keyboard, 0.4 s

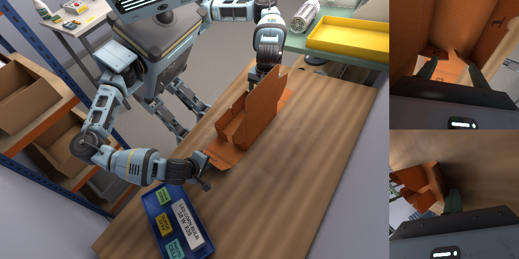R -91 752 397, 43 77 47, -51 64 -58, 0. L 147 688 670, -7 100 3, -82 -8 57, 75. Base. Camera 776, -16 78 60, 98 20 0

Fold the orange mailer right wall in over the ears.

R> d4 r2 w4
